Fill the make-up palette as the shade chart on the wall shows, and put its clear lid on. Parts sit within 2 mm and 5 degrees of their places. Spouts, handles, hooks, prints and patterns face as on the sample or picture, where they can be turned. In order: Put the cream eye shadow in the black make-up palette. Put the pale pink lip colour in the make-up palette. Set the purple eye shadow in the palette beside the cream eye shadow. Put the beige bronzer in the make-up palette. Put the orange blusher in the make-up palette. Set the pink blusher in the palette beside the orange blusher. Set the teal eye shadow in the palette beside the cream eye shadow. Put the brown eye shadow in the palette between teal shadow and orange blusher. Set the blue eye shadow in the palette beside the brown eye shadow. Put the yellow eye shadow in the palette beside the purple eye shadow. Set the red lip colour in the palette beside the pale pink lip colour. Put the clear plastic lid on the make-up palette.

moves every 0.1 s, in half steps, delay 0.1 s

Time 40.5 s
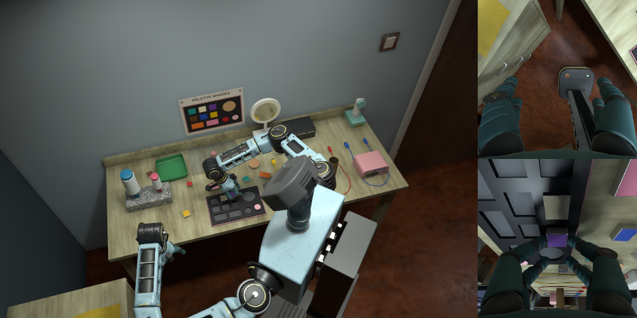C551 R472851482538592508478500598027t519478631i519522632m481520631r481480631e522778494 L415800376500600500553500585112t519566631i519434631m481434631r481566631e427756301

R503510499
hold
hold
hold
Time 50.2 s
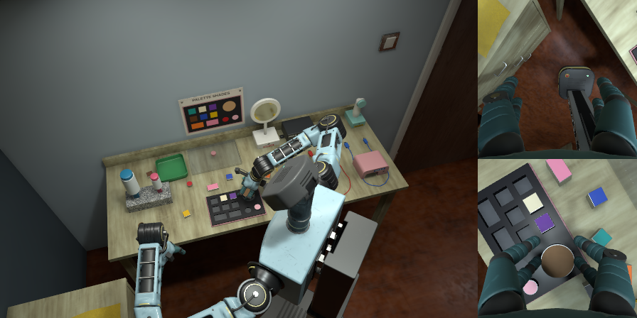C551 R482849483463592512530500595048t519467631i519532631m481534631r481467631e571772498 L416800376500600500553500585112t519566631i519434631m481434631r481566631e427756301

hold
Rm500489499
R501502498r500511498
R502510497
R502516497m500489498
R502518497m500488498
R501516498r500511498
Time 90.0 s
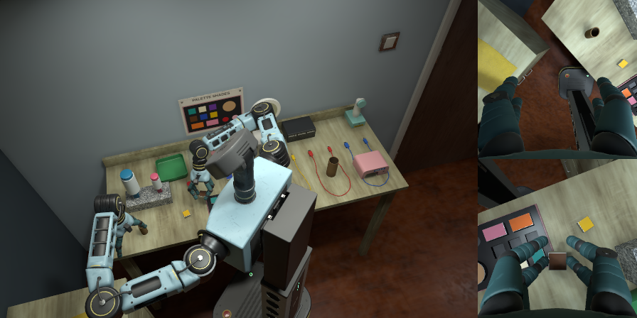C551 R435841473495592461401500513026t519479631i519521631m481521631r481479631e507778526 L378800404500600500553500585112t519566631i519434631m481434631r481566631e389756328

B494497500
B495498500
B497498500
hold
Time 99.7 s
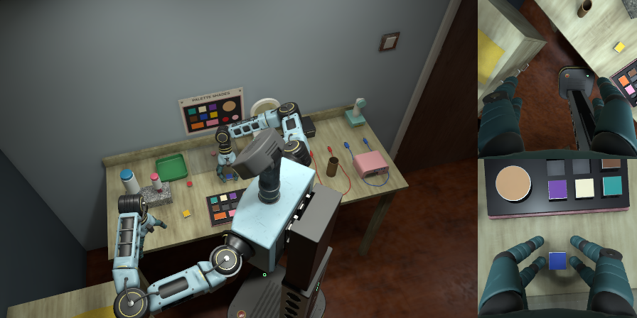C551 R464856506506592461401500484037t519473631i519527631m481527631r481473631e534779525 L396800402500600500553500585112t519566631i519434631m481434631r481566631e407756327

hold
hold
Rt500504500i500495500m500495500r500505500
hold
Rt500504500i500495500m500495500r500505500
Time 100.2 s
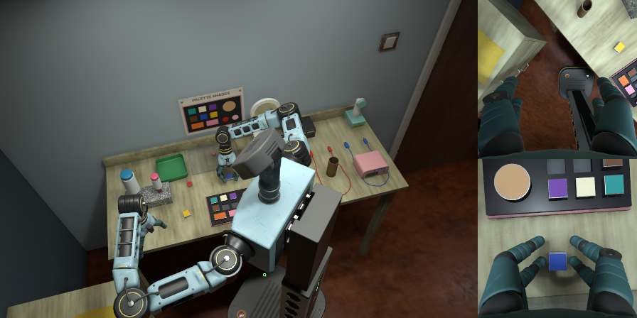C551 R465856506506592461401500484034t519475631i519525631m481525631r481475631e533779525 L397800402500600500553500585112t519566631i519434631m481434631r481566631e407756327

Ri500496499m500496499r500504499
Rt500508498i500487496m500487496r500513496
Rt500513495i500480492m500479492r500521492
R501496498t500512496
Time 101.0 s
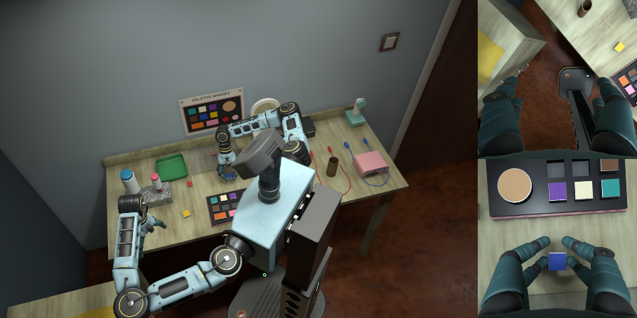C551 R464853506506592461401500484020t519481630i519517630m481522631r481478631e534779525 L396800402500600500553500585112t519566631i519434631m481434631r481566631e407756327

R495454441501498498500
R494464411m500498500r500502500
R491478384501496498500
R489488368500494500500
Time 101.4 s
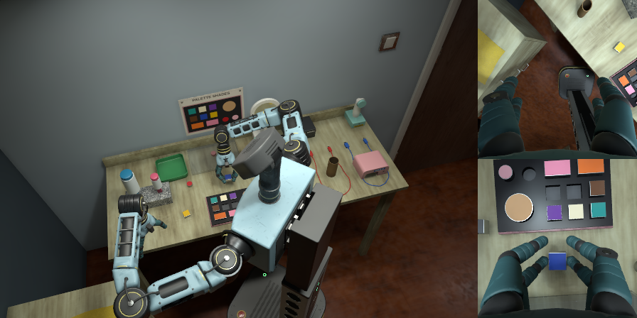C551 R464847497507592462401500483025t519479631i519521631m481522632r481478632e534776526 L397800402500600500553500585112t519566631i519434631m481434631r481566631e407756327

R489496360m500498499
R487500358499494502500r500502499
R490508374e439520490
R492514394500496500500m500498499r500503499
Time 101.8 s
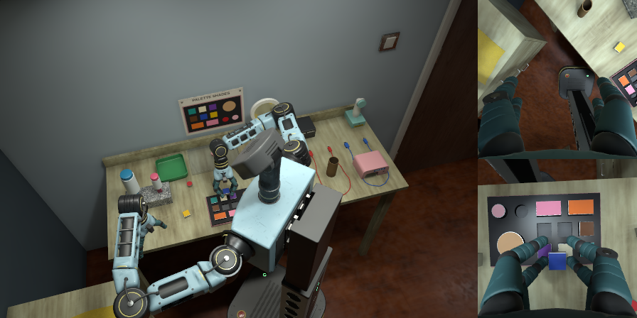C551 R461846476508592463402500481026t519479631i519521631m481522631r481478632e528779525 L396800402500600500553500585112t519566631i519434631m481434631r481566631e407756327

R497518426m500497499
R498516455
hold
R501506491r500503499
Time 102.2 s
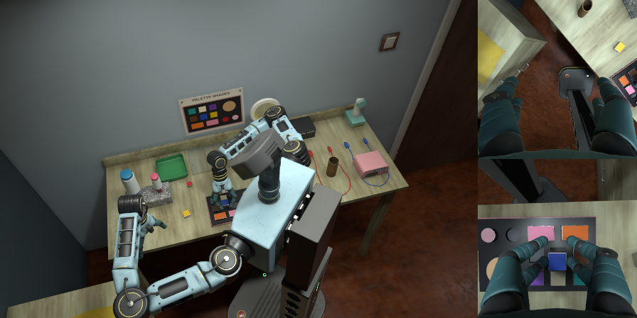C551 R460849465509592463402501479026t519479631i519521631m481522631r481478631e520782524 L396800402500600500553500585112t519566631i519434631m481434631r481566631e407756327

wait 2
Rr500503499
Rm500496499
Rr500504499
R503506499500498500500
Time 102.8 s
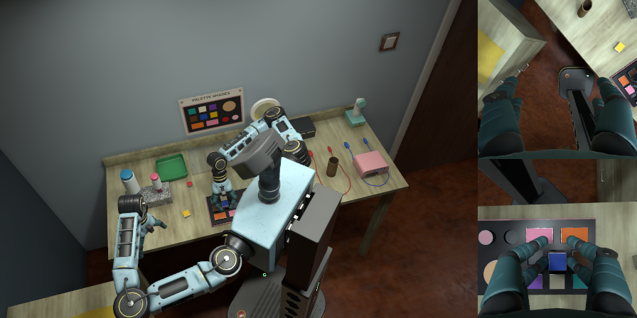C551 R460849464509592463402501479026t519479631i519521631m481522631r481478631e520782523 L396800402500600500553500585112t519566631i519434631m481434631r481566631e407756327

R504514500
R504518500
R503520499
R503516499
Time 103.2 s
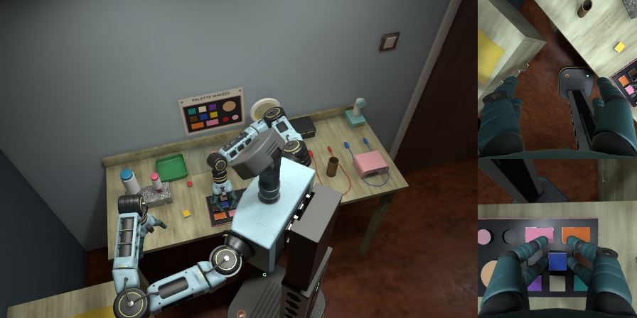C551 R461851464509592463402501478026t519479631i519521631m481522631r481478631e520783523 L396800402500600500553500585112t519566631i519434631m481434631r481566631e407756327

R503514499
hold
Rm500495500
hold
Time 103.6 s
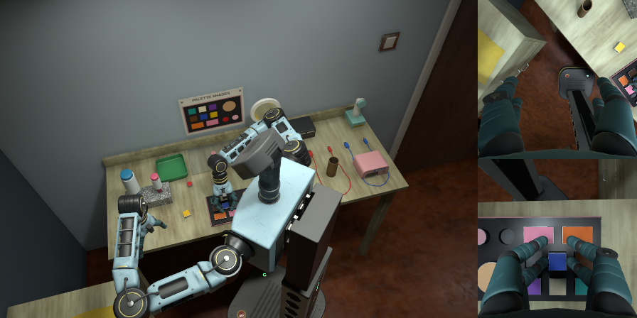C551 R461853464509592463402501478026t519479631i519521631m481522631r481478631e520784523 L396800402500600500553500585112t519566631i519434631m481434631r481566631e407756327

Rr500505499
hold
hold
Rt500496500i500504500m500500499r500501499
Rr500500499
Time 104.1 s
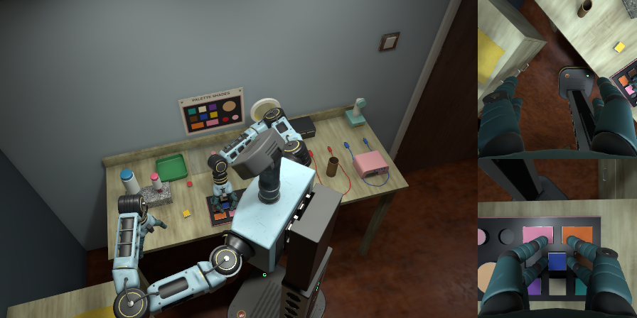C551 R461853464509592463402501478026t519479631i519521631m481521632r481478631e520784523 L396800402500600500553500585112t519566631i519434631m481434631r481566631e407756327

Ri500503500m500501498r500500499
Rm500501499r500500499
hold
R503500499m500501500r500499500
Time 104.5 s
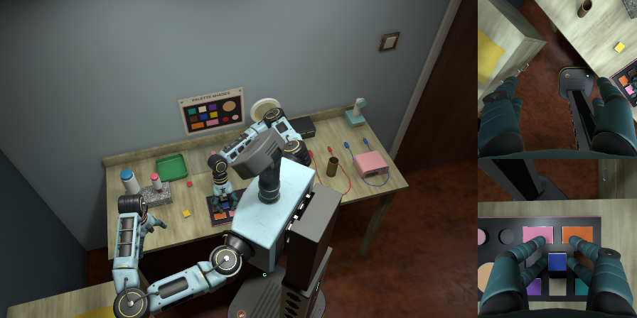C551 R461854464509592463402501478033t519475631i519524631m481522630r481477630e520784523 L396800402500600500553500585112t519566631i519434631m481434631r481566631e407756327

R504498500m500502500
R504494500r500498501
R504488500
R503478499
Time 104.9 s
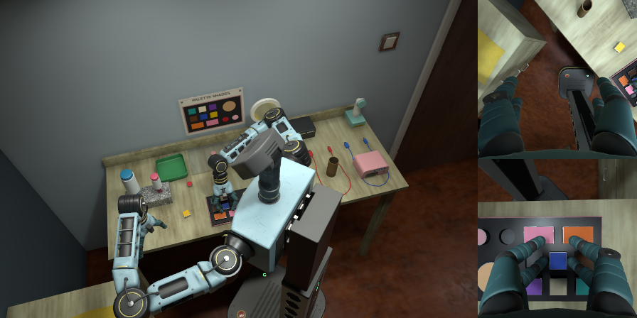C551 R461853464509592463402501478033t519475631i519524631m481524630r481476631e520784523 L396800402500600500553500585112t519566631i519434631m481434631r481566631e407756327

R494470499
R481464496499496502500m500500501
R456464493499492502500
R425470489497488501500
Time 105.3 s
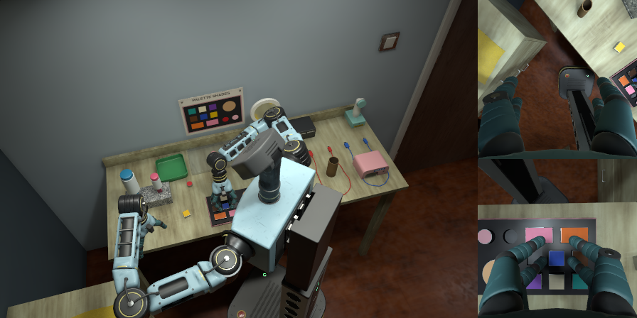C551 R460849464509592463403500478033t519475631i519524631m481524631r481475631e520782523 L397800402500600500553500585112t519566631i519434631m481434631r481566631e407756327

R396480484498484499500
R373488479500480500500
R361494477500478500500
R355498476499476502500
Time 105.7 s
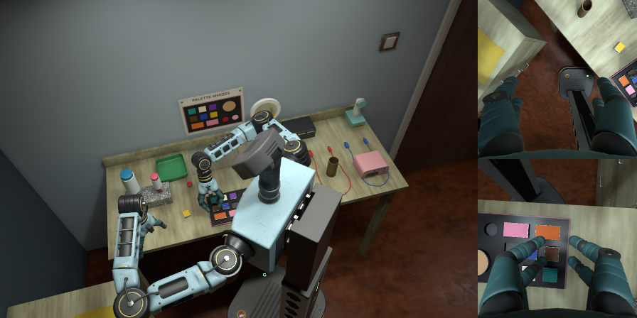C551 R444846462513592463405501469033t519475631i519524631m481524631r481475631e507783519 L396800402500600500553500585112t519566631i519434631m481434631r481566631e407756327

R362504478499478502500e374500410
R380514479500480504500e393500410
R410520484501486503500e421500421
R443520490
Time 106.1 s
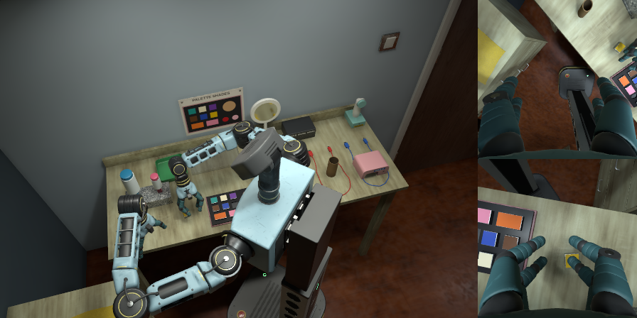C551 R423847459518591464409501458033t519475631i519524631m481524631r481475631e487784507 L396800402500600500553500585112t519566631i519434631m481434631r481566631e407756327

R470516496501496503500
hold
R497506501
hold
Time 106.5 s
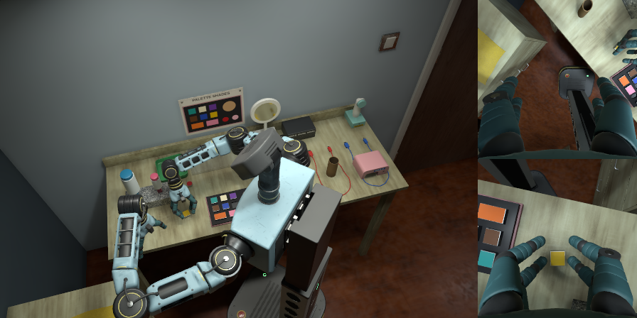C551 R418849458518592464410500456033t519475631i519525631m481524631r481475631e480785500 L396800402500600500553500585112t519566631i519434631m481434631r481566631e407756327

hold
hold
hold
R503512502502500501500t500498500i500503500m500503500r500498500
R503524502
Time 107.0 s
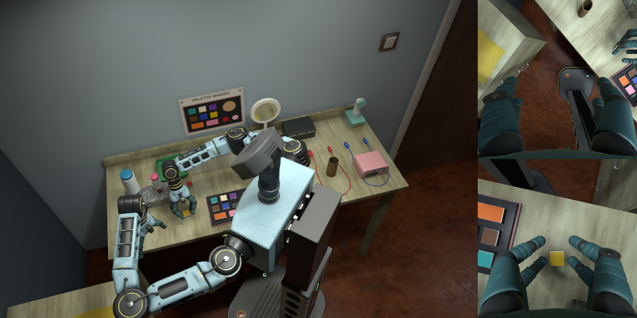C551 R418850458517592464410500456033t519475631i519525631m481524631r481475631e480785499 L396800402500600500553500585112t519566631i519434631m481434631r481566631e407756327

R503532502i500502500r500498500
R503534502
R503524502
hold
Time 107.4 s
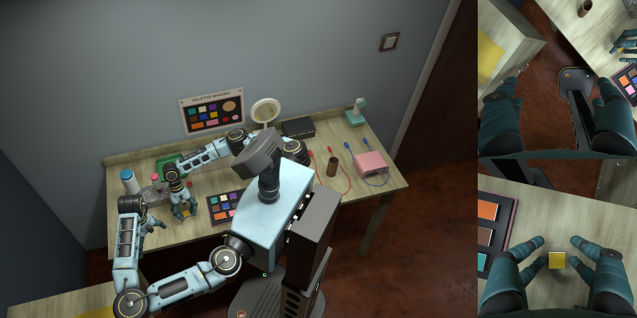C551 R418855458517592465410500456037t519473631i519527631m481527631r481473631e480786498 L396800402500600500553500585112t519566631i519434631m481434631r481566631e407756327

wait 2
R503500499
hold
Rt500504500i500495500m500494500r500505500
hold
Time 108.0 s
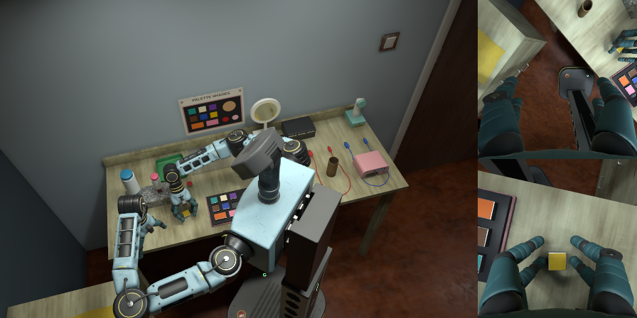C551 R418856458517592465410500456037t519473631i519527631m481527631r481473631e480787498 L396800402500600500553500585112t519566631i519434631m481434631r481566631e407756327

Rt500504500r500505500
Ri500496499m500495499r500505499
Rt500508498i500488497m500487496r500513496
Rt500512496i500481493m500480492r500520493
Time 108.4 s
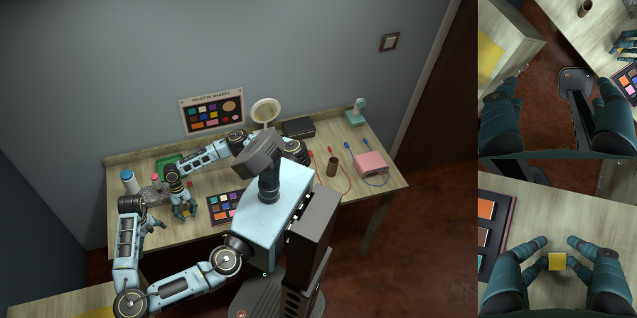C551 R418856458517592465410500456027t519478631i519521631m481522631r481478631e480787498 L396800402500600500553500585112t519566631i519434631m481434631r481566631e407756327

R502496501t500510497i500485495m500482494r500517494
R502484501t500495502i500508502m500501500r500500501
R504468500i500513505
R515454502
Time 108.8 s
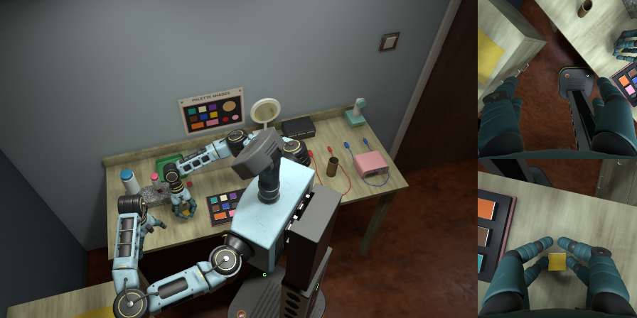C551 R418855458517592465410500456011t519484629i519512628m481521631r481478631e480787498 L396800402500600500553500585112t519566631i519434631m481434631r481566631e407756327

R532448505500504500500i500506502
R563454511500508500500m500499500r500501499
R592464517500512500500e575484578
R620478521500514500500m500498500r500502499e596486586
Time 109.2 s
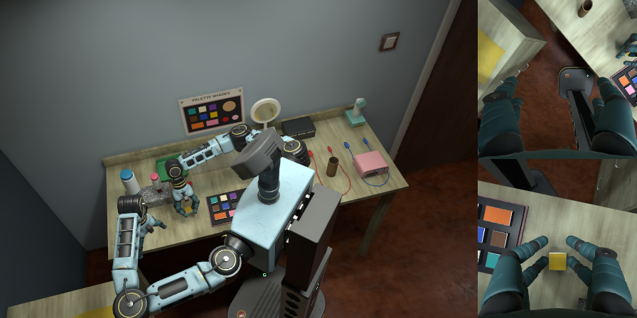C551 R423848459516592465409500458025t519479631i519520631m481522631r481478632e484785503 L396800402500600500553500585112t519566631i519434631m481434631r481566631e407756327

R638488522500516500500
R647494521498518499500
R652498521498520499500
R652500521498520499500m500497500
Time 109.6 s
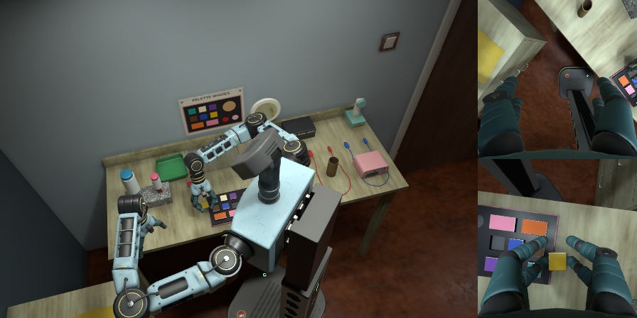C551 R442846462512593464406499466025t519479631i519521631m481522631r481478631e500783516 L396800402500600500553500585112t519566631i519434631m481434631r481566631e407756327

R649504522499518497500
R632510519499516497500r500503499
R612516514499512497500
R577518510499508497500m500497499
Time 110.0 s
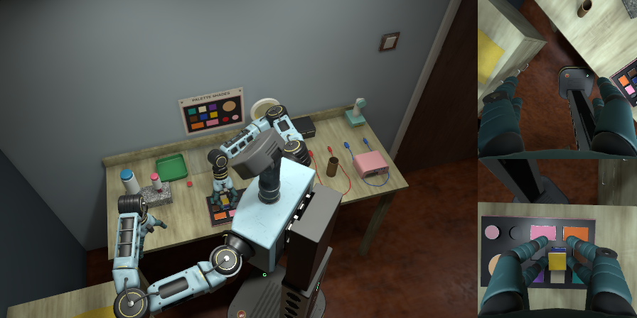C551 R463847466508593463403499475025t519479631i519521631m481522632r481478631e522781524 L397800402500600500553500585112t519566631i519434631m481434631r481566631e407756327

R548518505
hold
R511506502498502499500
Rr500503499
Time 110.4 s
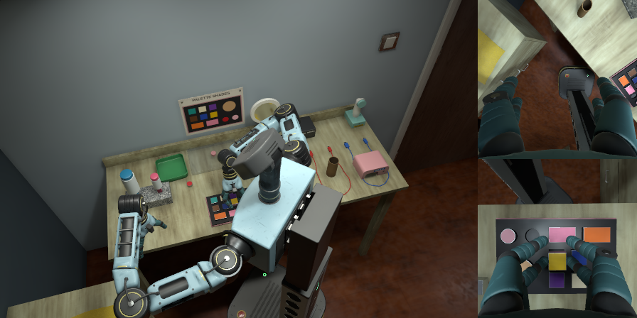C551 R471849467508592462402499478025t519479631i519521631m481522632r481478631e531780525 L396800402500600500553500585112t519566631i519434631m481434631r481566631e407756327

R503500499
R501500498500500500500r500504499
Rm500496498
R501500498
R501506498
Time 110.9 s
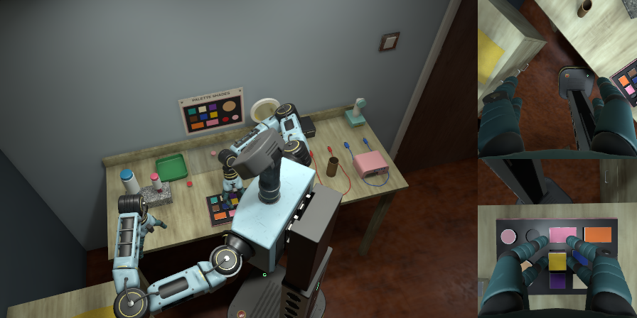C551 R471849467508592462402499479025t519479631i519521631m481522631r481478631e531780525 L397800402500600500553500585112t519566631i519434631m481434631r481566631e407756327

R502514497
R504518498500502500500
R503518499
R503516499
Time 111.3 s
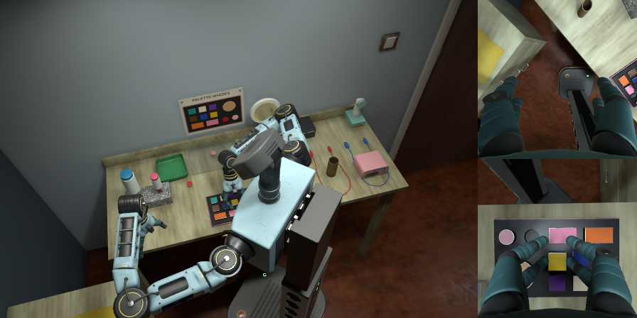C551 R471851467508592462402499479025t519479631i519521631m481521631r481478631e531781525 L396800402500600500553500585112t519566631i519434631m481434631r481566631e407756327

R503514499
Rm500496500r500505500
hold
hold
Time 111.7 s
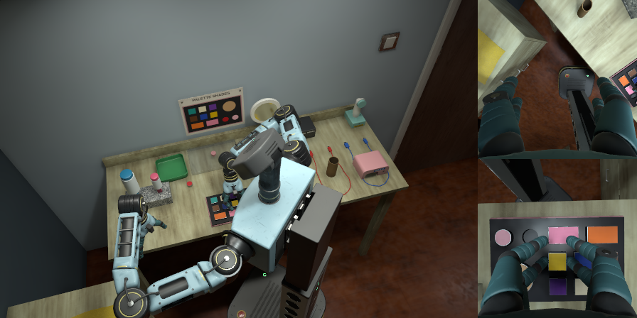C551 R471853467508592462402500479025t519479631i519521631m481521631r481478631e531782524 L396800402500600500553500585112t519566631i519434631m481434631r481566631e407756327

hold
R501500498t500496500i500504500m500499499r500501499
Rm500500499r500500499
Rt500497500r500499499
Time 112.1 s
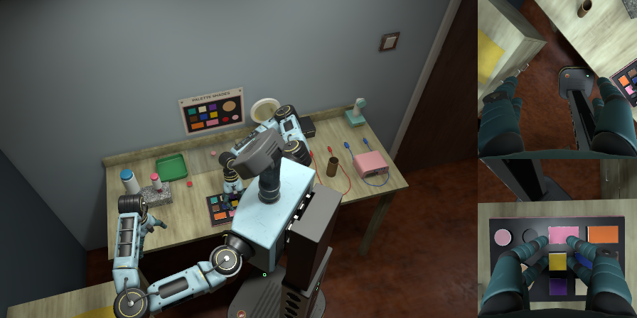C551 R471853467508592462402500479027t519478631i519521631m481522631r481479632e531782525 L397800402500600500553500585112t519566631i519434631m481434631r481566631e407756327

Rm500500499
Rm500501500r500499499
R503500499
R504500500m500502500r500499500
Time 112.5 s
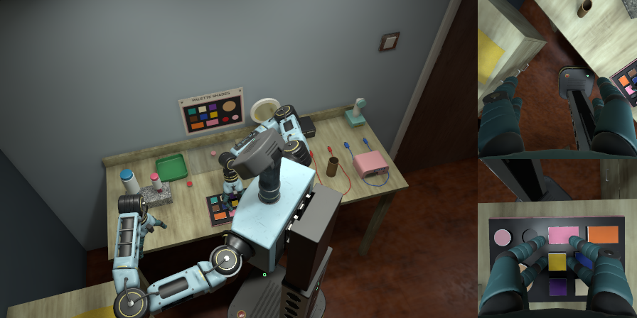C551 R471854467508592462402500479033t519475631i519524631m481522630r481477631e531782524 L396800402500600500553500585112t519566631i519434631m481434631r481566631e407756327

R504496500
R504492500m500502500
R503482499m500502500r500499500
R500474500
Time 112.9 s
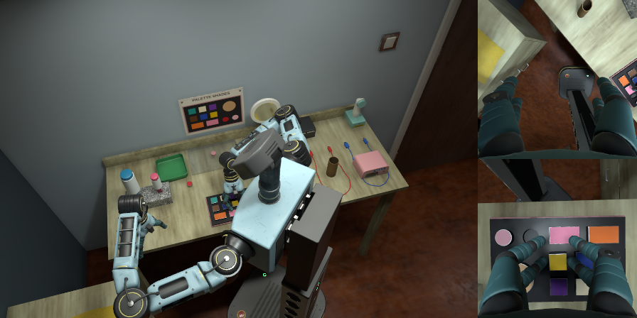C551 R472853467508592462402500479033t519475631i519524631m481524630r481476631e531782525 L396800402500600500553500585112t519566631i519434631m481434631r481566631e407756327

R491466504
R479464513e485486503
R452468527e468488502
R426474543e450494499
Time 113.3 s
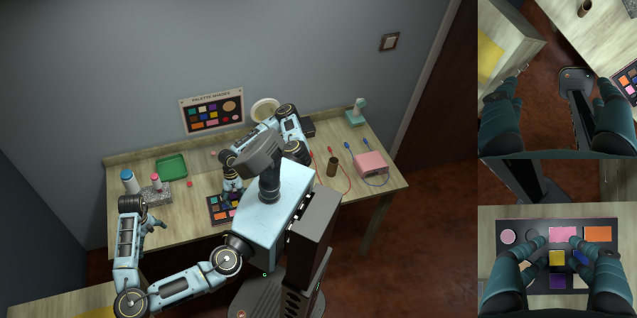C551 R471849467508592462402500479033t519475631i519524631m481525630r481476631e531780525 L397800402500600500553500585112t519566631i519434631m481434631r481566631e407756327

R403484555500498500500e433498496
R389490563
R382494568
R379498568
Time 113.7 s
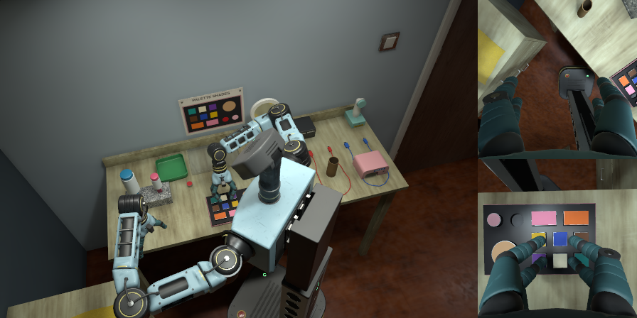C551 R458846475508592462402500479033t519475631i519524631m481525630r481475631e523780525 L396800402500600500553500585112t519566631i519434631m481434631r481566631e407756327

R378498570
R378500570
R378500570
R382504568e389498445
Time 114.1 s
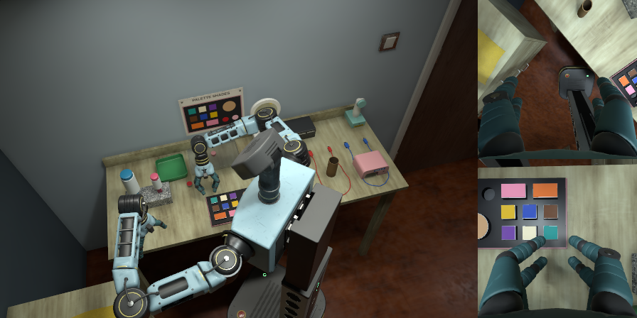C551 R439846486509592461402500478033t519475631i519524631m481525630r481475631e508781521 L396800402500600500553500585112t519566631i519434631m481434631r481566631e407756327

R396510560
R414518549
R442520536503500502500
R466520522
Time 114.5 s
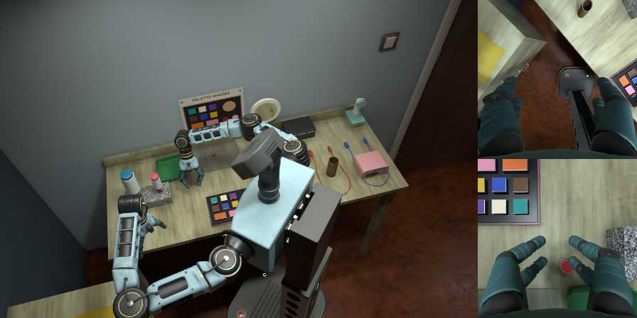C551 R422847495509592461402500478033t519475631i519524631m481525630r481475631e492781512 L396800402500600500553500585112t519566631i519434631m481434631r481566631e407756327

hold
hold
hold
hold
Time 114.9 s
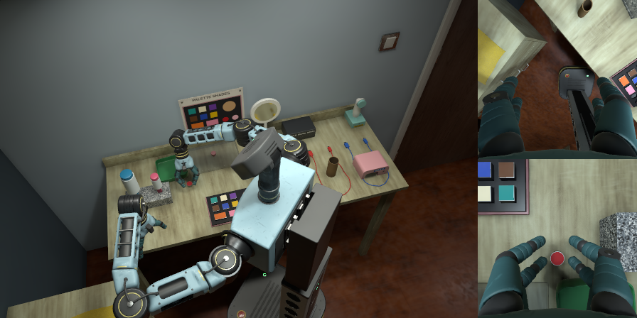C551 R418850498509592462402500478033t519475631i519524631m481525630r481475631e487782508 L396800402500600500553500585112t519566631i519434631m481434631r481566631e408756327

hold
R502512501t500499500i500502500m500501500r500498500
R502526501
R502534501t500499500i500501500
R503536499
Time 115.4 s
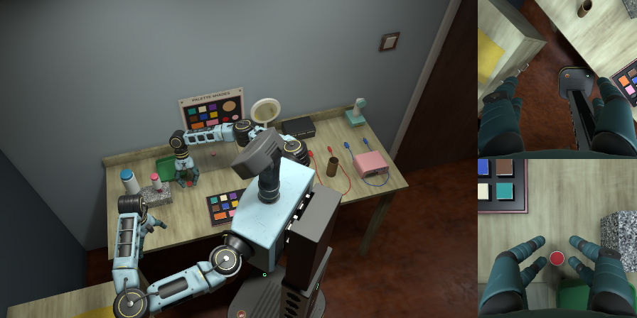C551 R417851498508592462402500478035t519475631i519526631m481526631r481474631e487782507 L396800402500600500553500585112t519566631i519434631m481434631r481566631e407756327

R503526499
hold
hold
hold
